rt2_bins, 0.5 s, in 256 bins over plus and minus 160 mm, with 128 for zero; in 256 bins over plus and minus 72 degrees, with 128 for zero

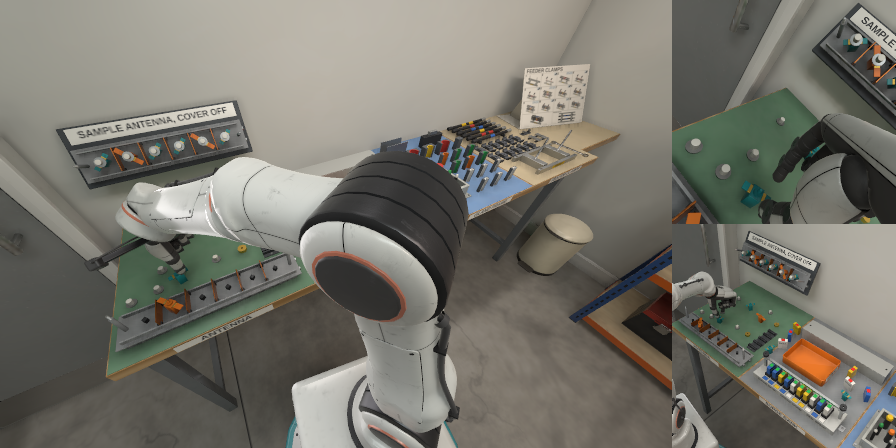R 524 400 76, 3 1 -100, 90 44 3, 6, tips 30 42 177, 30 92 178, 8 48 99, -14 54 84, -30 53 77. Base. Camera 18 132 611, 67 -23 -71, -32 -95 0

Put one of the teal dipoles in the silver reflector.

0 127 129 126 128 128 128 242 128 128 128 128 128 128 128 130 126 128 128 128 128 128 128 128 128 128
